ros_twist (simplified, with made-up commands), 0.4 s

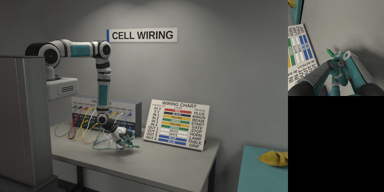R 497 -219 42, 34 -62 -71, 25 79 -57, 15, tips 0 28 98, 6 -5 143, -7 -11 122, -4 3 142, -26 -8 109. Base. Camera -722 -874 643, 89 42 -20, 43 -90 1

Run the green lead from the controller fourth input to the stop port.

twist: {linear: {x: -0.192, y: 0.024, z: 0.167}, angular: {x: 0.01, y: 0.01, z: 0.15}}
gripper: {position: 0.015}
thumb: {thumb_x: 0.000, thumb_y: 0.000, thumb_z: 0.000}
index: {index_x: 0.000, index_y: 0.000, index_z: 0.000}
middle: {middle_x: 0.000, middle_y: 0.000, middle_z: 0.000}
ring: {ring_x: 0.000, ring_y: 0.000, ring_z: 0.000}
little: {little_x: 0.000, little_y: 0.000, little_z: 0.000}
cmd_vel: {linear: {x: 0.000, y: 0.000}, angular: {z: 0.000}}
